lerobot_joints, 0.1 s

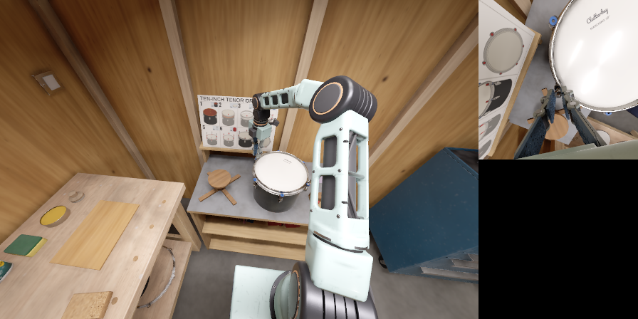R joints 9 50 35 76 -29 63 -102, 614 117 240, 0 0 -100, -76 -65 0, 15. Torso joints 431. Base. Camera -1 143 809, 70 8 -71, 11 -99 0
{"j1.pos": 9.3, "j2.pos": 50.3, "j3.pos": 34.9, "j4.pos": 76.0, "j5.pos": -29.4, "j6.pos": 62.7, "j7.pos": -101.6, "grip.pos": 11, "t1.pos": 430.9, "forward.pos": 0.0, "left.pos": 0.0, "turn_left.pos": 0.0}

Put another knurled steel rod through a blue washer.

{"j1.pos": 5.3, "j2.pos": 49.0, "j3.pos": 28.1, "j4.pos": 75.8, "j5.pos": -24.1, "j6.pos": 61.2, "j7.pos": -75.2, "grip.pos": 6, "t1.pos": 430.5, "forward.pos": 0.0, "left.pos": 0.0, "turn_left.pos": 0.0}
